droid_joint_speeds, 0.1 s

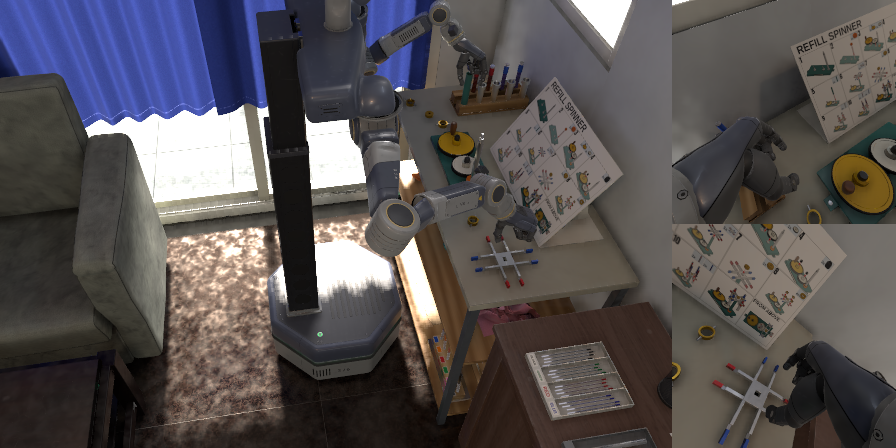R joints 90 84 -108 112 56 -43 35, 433 -358 908, 0 -1 -100, 100 1 0, 40, tips 15 9 124, 15 84 126, 7 44 74, -10 41 66, -22 39 59. L joints 60 42 -51 102 58 -86 10, 495 231 975, -7 -37 -93, -99 17 0, 24, tips 15 -20 124, 15 -74 125, 6 -44 74, -10 -40 66, -22 -40 59. Torso joints 591. Base. Camera -152 -1248 2069, 9 65 -75, 99 -15 -2

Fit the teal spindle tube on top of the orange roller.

[0.00, 0.00, 0.00, 0.00, 0.00, 0.00, 0.00, 0.59, 0.000, 0.000, 0.000, 0.000, 0.000, 0.000, 0.000, 0.000, 0.000, 0.000, 0.000, 0.000, 0.000, 0.000, 0.000, 0.04, 0.31, 0.36, -0.63, 0.50, -0.12, -0.42, 0.75, 0.000, 0.000, 0.000, 0.000, 0.000, 0.000, 0.000, 0.000, 0.000, 0.000, 0.000, 0.000, 0.000, 0.000, 0.000, 0.000, 0.000, 0.000, 0.00]
